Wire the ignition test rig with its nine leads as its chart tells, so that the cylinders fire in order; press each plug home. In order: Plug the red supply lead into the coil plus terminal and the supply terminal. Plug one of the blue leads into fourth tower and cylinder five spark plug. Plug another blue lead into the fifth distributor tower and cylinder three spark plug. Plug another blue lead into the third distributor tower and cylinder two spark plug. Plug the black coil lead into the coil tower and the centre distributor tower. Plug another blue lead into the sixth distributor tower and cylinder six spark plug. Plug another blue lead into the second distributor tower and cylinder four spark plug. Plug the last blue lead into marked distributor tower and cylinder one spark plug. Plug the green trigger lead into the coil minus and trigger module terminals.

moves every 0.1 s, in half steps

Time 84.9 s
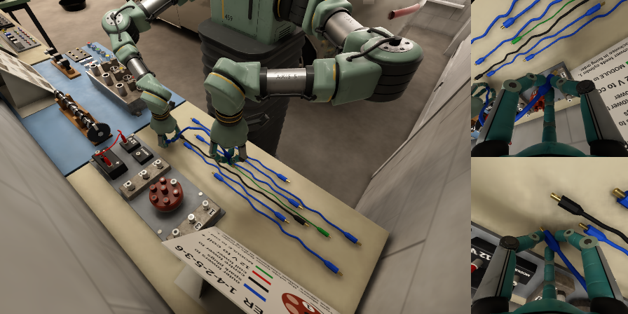C554 R436667395491599509574512434020t500484647i516509647m482510646e407583446 L500620338501600500576500436010t500510645i513492645m488493645e569551339

Rt500505500i496498500m504498500
Rt500501500i496498500
Rt500499500i499500500m504498501 Lt500487493m532512476
Rt500506497i493496496m506497497
Rt500516492i482489489m517490490
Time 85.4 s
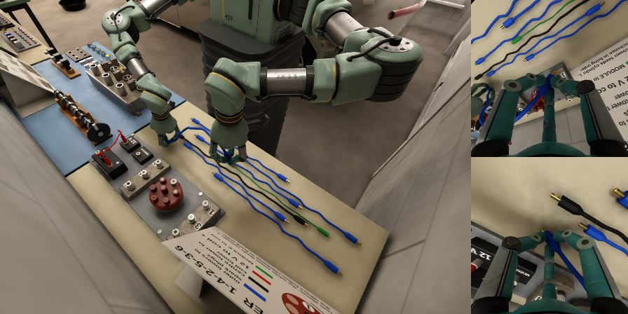C554 R436667395491599509574512434014t500486646i513507647m486508647e407583446 L500620338501600500576500436011t500510645i513492645m488493645e569551339

Rt500522488i474485481m525486482 Lt500488493
Rt500516492i478489486m520489487
Rt500514492
Rm519490488
Lt500488494
Ri478490486
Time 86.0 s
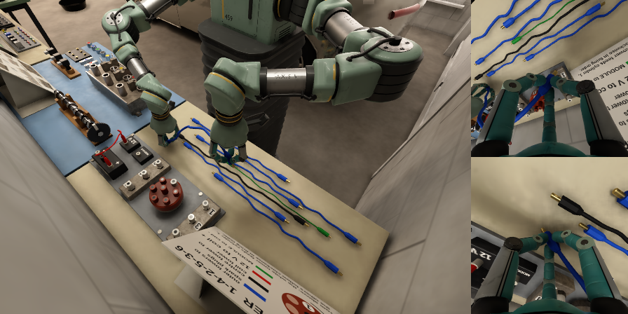C554 R436667395491599509574513434011t500489645i512506646m486507646e407583446 L500620338501600500576500436011t500510645i513492645m488493645e569551339

hold
hold
R513464489488512496500 L499504502499488506500
R526430475478522491500 L497512501501474512500
R535410464470532489500m520491488 L497518501502464517500
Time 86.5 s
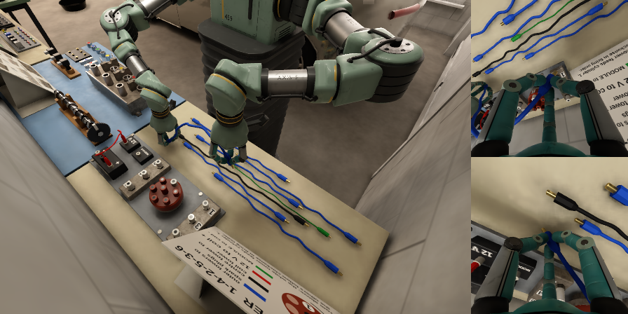C554 R437663393493600504570508429011t500489645i512506646m486507646e406580447 L499621338498600500580502440011t500510645i513492645m488493645e571552339

R540416462468534488500 L496520503502462517500
R540430462468536488500 L496520503501462519500
R542440463466536487500i478491486 L495520502501462519500
R540444462466536487500 L495520502502462517500t500489494
R541446461466534487500 L495520502502462517500m532511476
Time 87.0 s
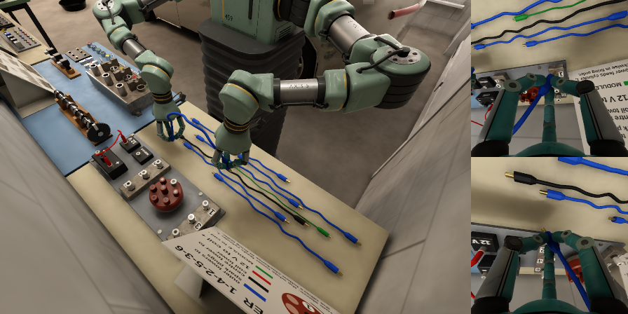C554 R446648384500598481550484415011t500489645i512506646m486507646e403575449 L498625338485599499592514464011t500510645i513492645m488493645e576556340

R541448461469534486500 L495520502502462517500
R543448461468534488500 L495520502501462519500
R545448462468536488500 L495520502501462519500
R543448461466536487500i477492486m521492488 L495520502501462519500
R543448461466536487500 L495520502502462517500
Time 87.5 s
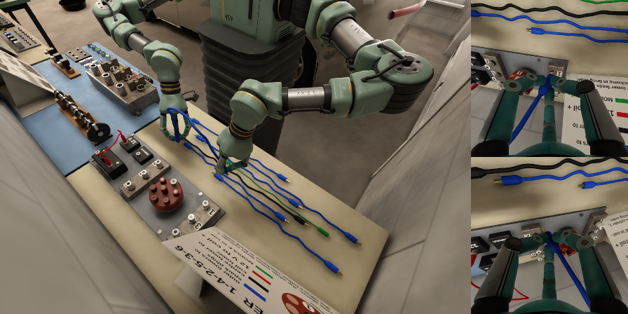C554 R455638374501591459525460412011t500489645i512507646m486507646e404574447 L497630337473596495596526491011t500510645i513492645m488493645e581560341

R538450461466534487500 L495520502502464517500i468507479
R529452457470532489500 L495520502502464517500
R515460449473528491500 L495520502502462517500
R491472439480520492500 L494520503501462519500e507514504
R466486428487514495500 L494520503501462519500e507516504
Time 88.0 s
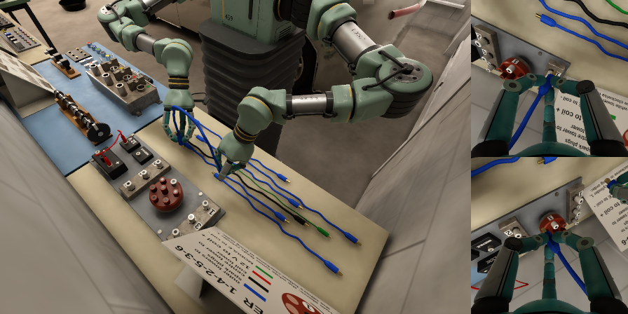C554 R460629363497581441502441419011t500490645i512507646m486508646e408577443 L495635336464593488591538518011t500510645i513492645m488493645e585564342

R442496417 L494520503501462519500
R427504410 L494518503502464517500
R429512407i475491485m523492486 L496512503501474512500t500490494
R438518407498500499500t500516491i473490482m526490483
R454522411t500518489i470488479m528489480
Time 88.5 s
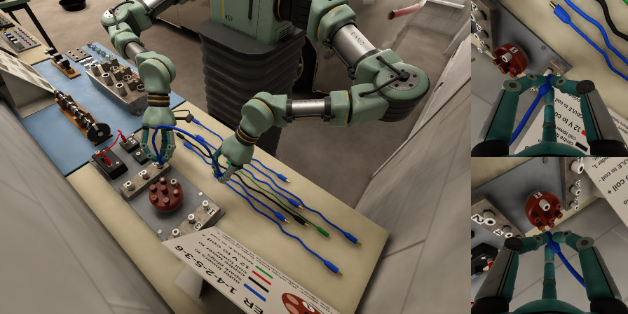C554 R447630344496580440498440420010t500490645i512507646m486508646e412578439 L494639336458589480580546537011t500510645i513492645m488493645e586567343

R468528415t500519488i469487477m529488479 Lt500490495
R483530425t500518489
R490532436 Lm532510476
R496530451
R499526463
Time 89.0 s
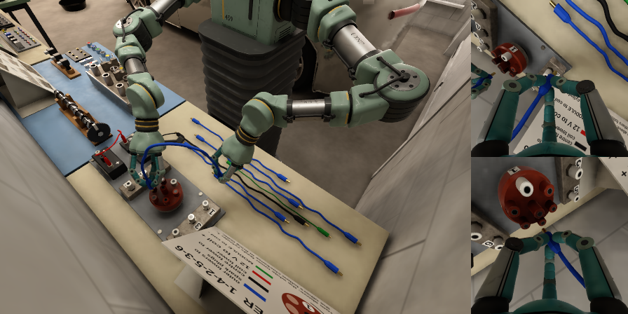C554 R442637328496580439498439420010t500491645i512507646m487508645e423581431 L494639336458589480580547538011t500511645i513492645m488493645e586568343

R501516480
hold
hold
R500498504 Lm533510476
Rt500517490i468488477m530488479
